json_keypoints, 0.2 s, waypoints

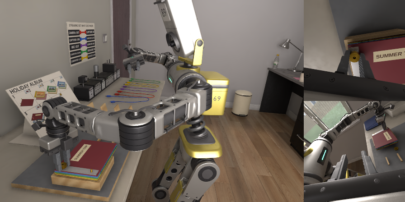R 280 -153 335, -2 97 -25, 93 -7 -36, 35. L 509 282 88, 0 0 -100, -56 -83 0, 23. Base. Camera 262 888 545, -7 -94 -34, -100 6 4
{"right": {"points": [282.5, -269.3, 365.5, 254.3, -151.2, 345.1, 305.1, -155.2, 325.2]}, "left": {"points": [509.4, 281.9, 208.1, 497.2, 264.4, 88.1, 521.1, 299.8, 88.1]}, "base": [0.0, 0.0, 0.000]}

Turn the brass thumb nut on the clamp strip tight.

{"right": {"points": [283.2, -269.3, 366.1, 254.8, -151.3, 345.3, 305.5, -155.3, 325.2]}, "left": {"points": [509.0, 282.4, 208.5, 502.8, 274.6, 88.5, 514.8, 290.6, 88.5]}, "base": [-0.5, 0.0, 0.000]}
